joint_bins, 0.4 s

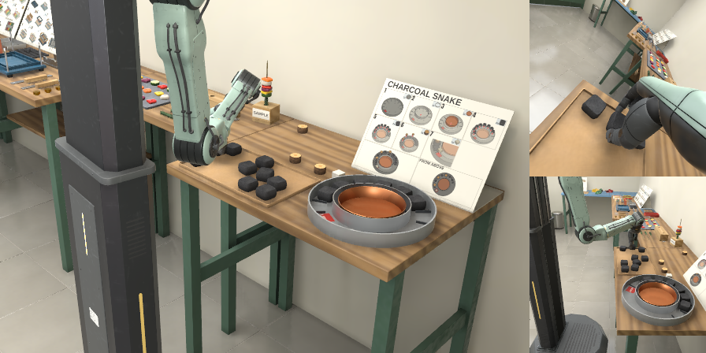R joints -31 5 101 33 -88 -59, 402 336 56, 0 0 -100, -9 100 0, 25, tips 19 26 148, 20 87 150, 8 53 82, -13 49 73. Torso joints 765. Base. Camera -647 -1196 836, 57 70 -43, 78 -63 3

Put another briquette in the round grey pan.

164 109 163 130 111 132 23 127 123 130 127 133 130 128 128 126 128 129 126 128 128 128 128
